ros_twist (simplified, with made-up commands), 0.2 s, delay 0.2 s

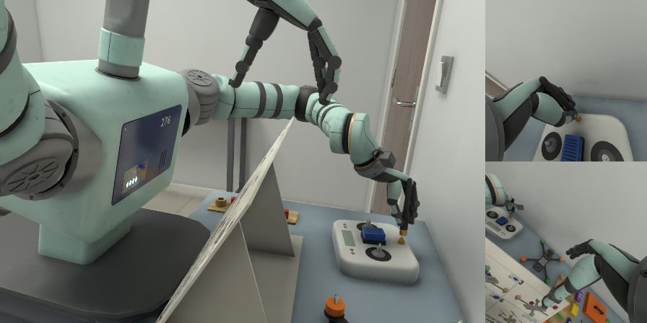R 358 -113 357, -8 0 -100, 100 0 -8, 81, tips 13 -10 103, 18 89 104, 3 90 105. L 565 181 89, 25 -25 -94, -71 -70 0, 7, tips 12 -29 104, 20 -47 105, 5 -49 104. Base. Camera 428 -504 402, -25 91 -32, 96 28 4

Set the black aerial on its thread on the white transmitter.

right_twist: {linear: {x: 0.000, y: 0.000, z: 0.000}, angular: {x: 0.00, y: 0.00, z: 0.00}}
right_gripper: {position: 0.081}
right_thumb: {thumb_x: 0.000, thumb_y: 0.000, thumb_z: 0.000}
right_index: {index_x: 0.000, index_y: 0.000, index_z: 0.000}
right_middle: {middle_x: 0.000, middle_y: 0.000, middle_z: 0.000}
left_twist: {linear: {x: 0.004, y: 0.003, z: -0.003}, angular: {x: 0.03, y: 0.06, z: 0.00}}
left_gripper: {position: 0.000}
left_thumb: {thumb_x: 0.000, thumb_y: 0.000, thumb_z: 0.000}
left_index: {index_x: 0.000, index_y: 0.000, index_z: 0.000}
left_middle: {middle_x: 0.000, middle_y: 0.000, middle_z: 0.000}
cmd_vel: {linear: {x: 0.000, y: 0.000}, angular: {z: 0.00}}
